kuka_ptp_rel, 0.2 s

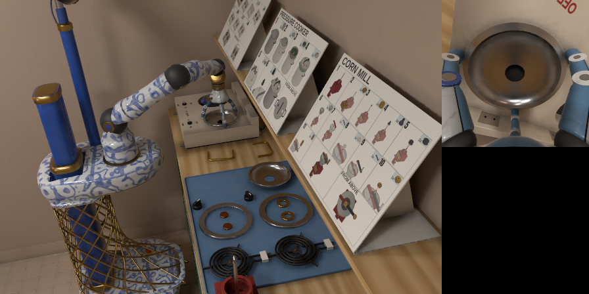R joints 23 55 70 93 -54 72 -32, 527 176 82, 0 1 -100, 0 100 1, 142, tips 0 -91 141, 79 44 141, -78 44 142. Torso joints 551. Base. Camera 257 -1659 1034, 12 85 -52, 98 -18 -8

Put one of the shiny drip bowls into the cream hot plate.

PTP_REL {A1 0.07, A2 -0.02, A3 0.00, A4 0.06, A5 0.00, A6 -0.04, A7 -0.03}
SET_thumb({thumb_x 0.0, thumb_y -8.6, thumb_z -4.7})
SET_index({index_x 8.3, index_y 6.0, index_z -5.0})
SET_middle({middle_x -8.4, middle_y 5.9, middle_z -5.0})
